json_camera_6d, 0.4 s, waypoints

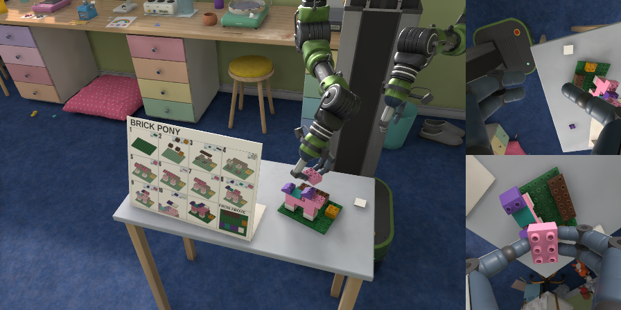R 225 63 1004, 6 75 65, 85 -38 37, 27, tips 0 -22 129, 12 22 130, -12 22 130. L 440 -80 996, 5 76 65, -61 54 -58, 43, tips 0 31 130, 12 -29 131, -12 -29 131. Base. Camera 848, -5 -76 -65
{"right": {"position": [0.225, 0.063, 1.004], "rotation": [-0.526, -0.533, 0.663, 0.848, -0.383, 0.365], "gripper": 0.027, "thumb": [0.000, -0.022, 0.129], "index": [0.012, 0.022, 0.130], "middle": [-0.012, 0.022, 0.130]}, "left": {"position": [0.440, -0.080, 0.996], "rotation": [0.794, 0.362, -0.488, -0.606, 0.541, -0.583], "gripper": 0.043, "thumb": [0.000, 0.031, 0.130], "index": [0.012, -0.029, 0.131], "middle": [-0.012, -0.029, 0.131]}, "base": [0.000, 0.000, 0.000]}

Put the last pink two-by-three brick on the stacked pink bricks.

{"right": {"position": [0.244, 0.099, 0.972], "rotation": [-0.785, -0.367, 0.499, 0.616, -0.543, 0.571], "gripper": 0.013, "thumb": [0.000, -0.017, 0.126], "index": [0.012, 0.018, 0.129], "middle": [-0.012, 0.017, 0.128]}, "left": {"position": [0.440, -0.080, 0.996], "rotation": [0.794, 0.362, -0.488, -0.606, 0.541, -0.584], "gripper": 0.043, "thumb": [0.000, 0.031, 0.130], "index": [0.012, -0.029, 0.131], "middle": [-0.012, -0.030, 0.131]}, "base": [0.000, 0.000, 0.000]}
